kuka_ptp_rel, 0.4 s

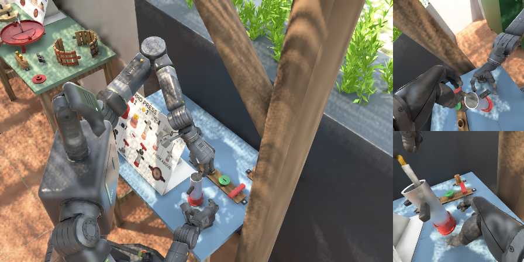R joints 34 31 -72 106 31 -27 79, 359 88 40, -21 79 -58, 97 26 -1, 79, tips 15 0 125, 23 94 126, 6 94 126, -10 40 66, -22 40 59. L joints 117 56 -118 135 69 -48 50, 359 127 221, 1 -1 -100, -77 63 -1, 13, tips 15 -38 121, 24 -65 126, 6 -65 125, -10 -40 66, -21 -39 60. Torso joints 381. Base. Camera 298 -715 1352, 3 68 -74, 100 -3 2

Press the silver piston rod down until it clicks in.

R: GRIP(78.8)
L: PTP_REL {A1 -0.13, A2 0.02, A3 -0.10, A4 -0.06, A5 -0.20, A6 0.11, A7 0.00}
L: GRIP(35.9)
L: SET_thumb({thumb_x 0.4, thumb_y 7.2, thumb_z 0.8})
